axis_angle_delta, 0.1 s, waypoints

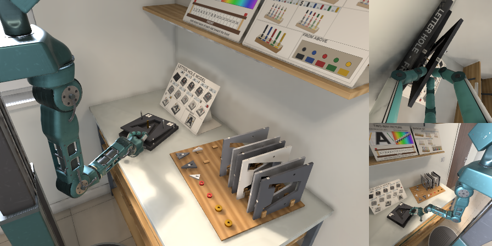R 413 283 904, 62 77 -13, 6 12 99, 13, tips 0 -18 152, 10 6 151, -13 7 151. Base. Camera 55 -792 1713, 42 72 -55, 87 -50 1

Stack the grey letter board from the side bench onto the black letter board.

position: 0.1 0.1 -0.4; rotation: -0.75 0.66 0.00 10.6; gripper: 1.6; thumb: 0.0 0.6 -0.1; index: 1.0 0.6 0.3; middle: -0.1 0.0 0.0
base: 0.0 0.0 0.0
